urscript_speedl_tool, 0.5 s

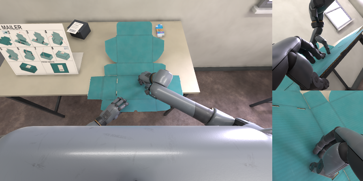R 51 665 345, 2 100 -2, -60 3 80, 20, tips 17 28 124, 25 65 124, 6 65 125, -14 65 121. L -74 660 197, 46 71 53, -47 71 -53, 50, tips 18 -12 124, 26 -78 125, 6 -79 124, -15 -79 121. Base. Head 0 65. Camera 1485, 0 91 42, 100 0 0

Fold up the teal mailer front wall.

speedl(in_tool([0.000, -0.001, 0.001, 0.00, 0.00, 0.00]), a=5) # right
rq_move(182) # right
set_thumb([0.000, 0.000, 0.000]) # right
set_index([0.000, 0.000, 0.000]) # right
set_middle([0.000, 0.000, -0.002]) # right
set_ring([0.000, 0.000, 0.000]) # right
speedl(in_tool([-0.050, -0.117, -0.021, -0.58, 0.00, 0.00]), a=5) # left
rq_move(157) # left
set_thumb([-0.002, -0.006, 0.000]) # left
set_index([0.000, 0.000, 0.000]) # left
set_middle([0.000, 0.000, 0.000]) # left
set_ring([0.000, 0.000, 0.000]) # left
set_base([0.000, 0.000, 0.000])
set_head([0.00, 0.00])
